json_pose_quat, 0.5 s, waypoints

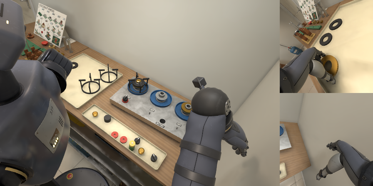R 607 -59 432, 0 0 -100, 100 0 0, 96, tips 15 -12 123, 21 106 124, 4 106 125, -13 107 122, -28 104 102. L -152 638 18, 0 0 -100, 37 -93 0, 61, tips 15 6 125, 15 -97 126, 6 -44 74, -10 -40 66, -21 -40 59. Base. Camera 323 -285 871, 10 70 -71, 99 -6 9
{"right": {"position": [0.607, -0.059, 0.432], "rotation": [0.000, -0.707, -0.707, 0.001], "gripper": 0.096, "thumb": [0.015, -0.012, 0.123], "index": [0.021, 0.106, 0.124], "middle": [0.004, 0.106, 0.125], "ring": [-0.013, 0.107, 0.122], "little": [-0.028, 0.104, 0.102]}, "left": {"position": [-0.152, 0.638, 0.018], "rotation": [0.002, 0.982, 0.189, 0.002], "gripper": 0.061, "thumb": [0.015, 0.006, 0.125], "index": [0.015, -0.097, 0.126], "middle": [0.006, -0.044, 0.074], "ring": [-0.010, -0.040, 0.066], "little": [-0.021, -0.040, 0.059]}, "base": [0.000, 0.000, 0.000]}

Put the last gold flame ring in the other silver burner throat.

{"right": {"position": [0.608, -0.059, 0.432]}, "left": {"position": [-0.152, 0.637, 0.017], "rotation": [0.003, 0.982, 0.189, 0.002], "gripper": 0.040, "thumb": [0.015, -0.012, 0.126], "index": [0.015, -0.086, 0.128], "middle": [0.006, -0.044, 0.071], "ring": [-0.010, -0.040, 0.063], "little": [-0.021, -0.040, 0.057]}}
